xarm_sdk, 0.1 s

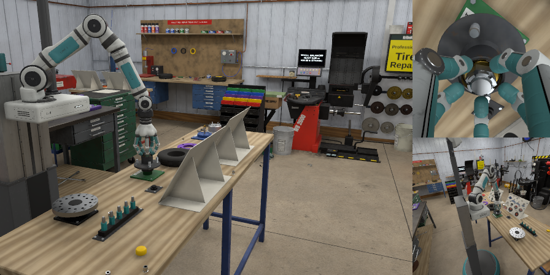R 462 264 127, 0 0 -100, 96 -30 0, 42, tips 0 -29 147, 27 -9 146, 17 24 146, -17 24 147, -28 -9 146. Base. Camera 1400 -1143 670, -38 88 -27, 92 40 1
arm.set_servo_cartesian([462.5, 264.4, 127.0, 180.0, 0.2, 72.8])
arm.set_gripper_position(228)
arm.move_thumb(0.0, -28.9, 146.9)
arm.move_index(27.3, -8.9, 146.5)
arm.move_middle(16.8, 23.6, 146.4)
arm.move_ring(-17.5, 24.0, 146.8)
arm.move_little(-27.5, -8.9, 146.4)
base.move(0.0, 0.0, 0.0)

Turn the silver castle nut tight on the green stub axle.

arm.set_servo_cartesian([462.7, 264.5, 127.2, 180.1, 0.2, 99.0])
arm.move_thumb(0.0, -29.0, 146.9)
arm.move_index(27.7, -9.3, 146.5)
arm.move_middle(16.8, 23.7, 146.4)
arm.move_ring(-17.4, 23.7, 146.7)
arm.move_little(-27.7, -8.9, 146.4)
base.move(0.0, 0.2, 0.0)
